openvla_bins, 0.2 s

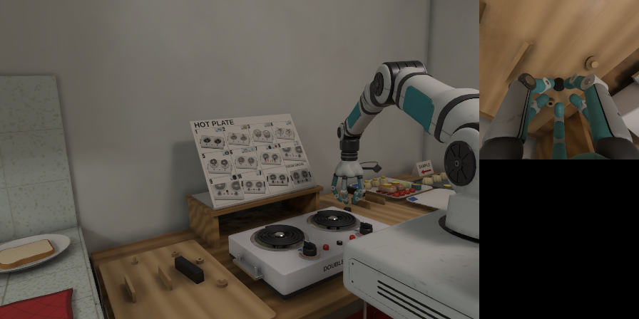R 412 147 1213, 5 98 17, -95 10 -29, 38, tips 0 -27 147, 25 -8 147, 16 22 147, -16 22 147, -26 -8 147. Base. Camera 446, -5 -98 -18

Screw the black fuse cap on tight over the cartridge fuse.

128 134 129 127 127 128 61 128 128 128 128 128 128 128 128 128 128 128 128 128 128 128 128 128 128
